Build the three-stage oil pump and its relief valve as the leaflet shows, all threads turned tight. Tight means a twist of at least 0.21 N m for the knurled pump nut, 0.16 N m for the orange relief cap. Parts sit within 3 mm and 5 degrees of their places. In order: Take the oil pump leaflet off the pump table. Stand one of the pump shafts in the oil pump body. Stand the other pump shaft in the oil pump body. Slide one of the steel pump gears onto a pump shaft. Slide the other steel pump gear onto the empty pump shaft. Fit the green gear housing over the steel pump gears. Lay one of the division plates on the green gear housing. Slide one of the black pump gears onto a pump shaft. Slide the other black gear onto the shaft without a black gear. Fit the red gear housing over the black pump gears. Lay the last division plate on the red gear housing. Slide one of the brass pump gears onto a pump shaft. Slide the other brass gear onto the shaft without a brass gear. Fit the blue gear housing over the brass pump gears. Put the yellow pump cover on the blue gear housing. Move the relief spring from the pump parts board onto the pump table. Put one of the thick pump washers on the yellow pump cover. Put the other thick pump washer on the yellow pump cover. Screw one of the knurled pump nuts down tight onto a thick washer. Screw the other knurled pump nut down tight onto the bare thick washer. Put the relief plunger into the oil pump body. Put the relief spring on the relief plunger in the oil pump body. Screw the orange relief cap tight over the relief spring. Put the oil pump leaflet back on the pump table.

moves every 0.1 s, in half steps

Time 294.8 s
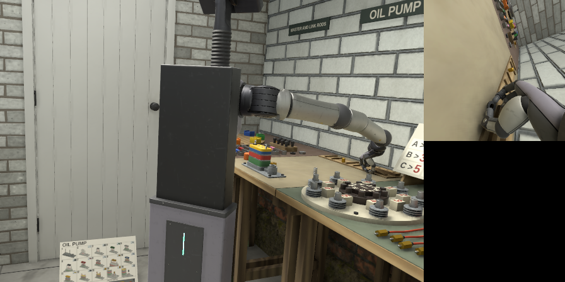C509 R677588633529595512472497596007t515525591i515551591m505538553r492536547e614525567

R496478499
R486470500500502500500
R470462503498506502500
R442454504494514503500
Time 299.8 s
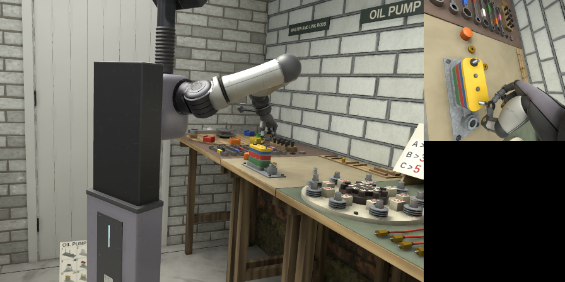C509 R562557613500595468567524570007t516525590i515551593m505538553r492536547e560487540

hold
hold
hold
hold
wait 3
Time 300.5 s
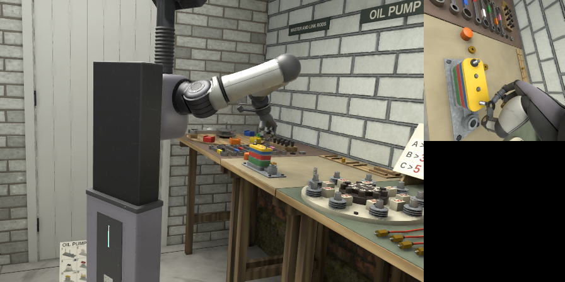C509 R562557613500595468567524570007t516525590i515551593m505538553r492536547e560487540

R498498500511502502500i500495497
R500498500519504507500
R500498500526506508500
R500498500526506508500
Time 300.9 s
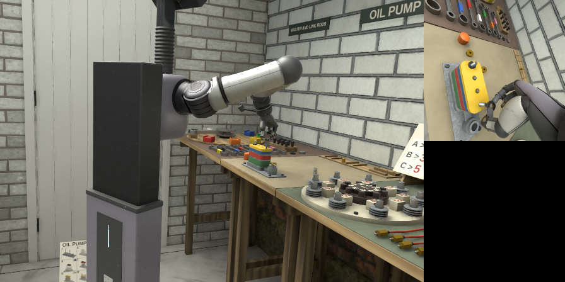C509 R562557614497597477568519571007t516525590i515551592m505538553r492536547e561489536

R498506500
R498512500511502504500
R498512500t500505498
R498508500
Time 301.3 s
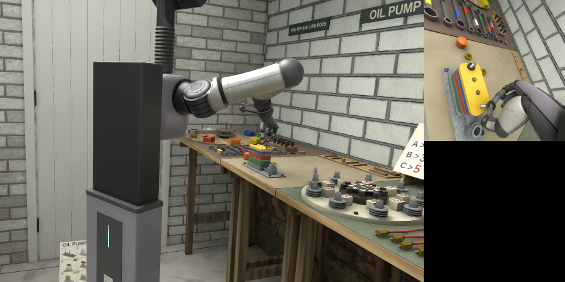C509 R562559614494598483568516571007t516525591i515551592m505538553r492536547e561491533

hold
hold
hold
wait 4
R500506502497500505500
